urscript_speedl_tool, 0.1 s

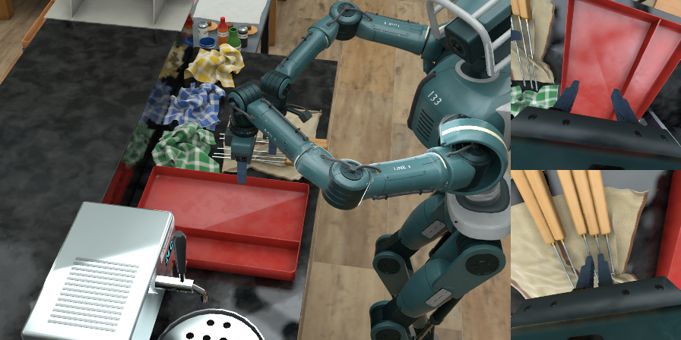R 61 1325 1554, -1 100 0, -11 0 -99, 9. L -13 1216 1348, -1 100 0, -15 0 -99, 60. Base. Camera 1359, 1 67 74, 100 -1 0

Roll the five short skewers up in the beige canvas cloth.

speedl(in_tool([-0.033, 0.031, 0.001, 0.00, 0.01, -0.08]), a=5) # right
rq_move(233) # right
speedl(in_tool([0.000, 0.000, 0.000, 0.00, 0.00, 0.00]), a=5) # left
rq_move(116) # left
set_base([0.000, 0.000, 0.00])
